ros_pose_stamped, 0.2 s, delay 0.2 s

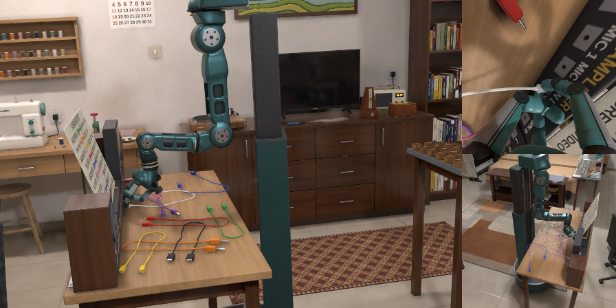R 407 73 37, 58 13 -80, 78 17 60, 20, tips 0 29 106, 11 7 149, -11 6 149. Base. Camera -52 1838 628, 5 -97 -23, -100 -4 -5
pose: {position: {x: 0.4072, y: 0.0734, z: 0.0373}, orientation: {x: 0.594, y: 0.740, z: 0.247, w: 0.197}}
gripper: {position: 0.0199}
thumb: {thumb_x: 0.0000, thumb_y: 0.0288, thumb_z: 0.1060}
index: {index_x: 0.0113, index_y: 0.0065, index_z: 0.1489}
middle: {middle_x: -0.0112, middle_y: 0.0064, middle_z: 0.1487}
base: {forward: 0.0000, left: 0.0000, turn_left: 0.000}

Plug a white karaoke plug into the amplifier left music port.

pose: {position: {x: 0.4110, y: 0.0735, z: 0.0364}, orientation: {x: 0.594, y: 0.740, z: 0.246, w: 0.197}}
gripper: {position: 0.0051}
thumb: {thumb_x: 0.0000, thumb_y: 0.0294, thumb_z: 0.1063}
index: {index_x: -0.0063, index_y: -0.0033, index_z: 0.1375}
middle: {middle_x: 0.0066, middle_y: -0.0034, middle_z: 0.1374}
base: {forward: -0.0001, left: 0.0000, turn_left: 0.000}
